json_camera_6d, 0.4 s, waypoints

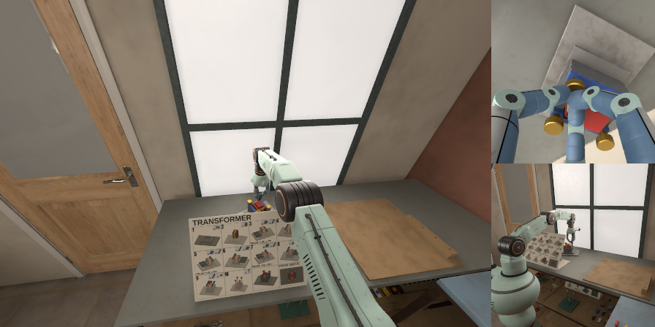R 74 172 886, 0 85 53, 44 48 -76, 2, tips 0 -12 143, 1 2 139, -10 10 144. Base. Camera 734, 0 -85 -53
{"arm": {"position": [0.074, 0.172, 0.886], "rotation": [0.899, -0.233, 0.371, 0.438, 0.481, -0.760], "gripper": 0.002, "thumb": [0.000, -0.012, 0.143], "index": [0.001, 0.002, 0.139], "middle": [-0.010, 0.010, 0.144]}, "base": [0.000, 0.000, 0.000]}

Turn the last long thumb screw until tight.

{"arm": {"position": [0.076, 0.168, 0.886], "rotation": [0.799, -0.320, 0.509, 0.601, 0.426, -0.676], "gripper": 0.009, "thumb": [0.000, -0.017, 0.145], "index": [0.013, 0.008, 0.145], "middle": [-0.013, 0.008, 0.144]}, "base": [0.000, 0.000, 0.000]}
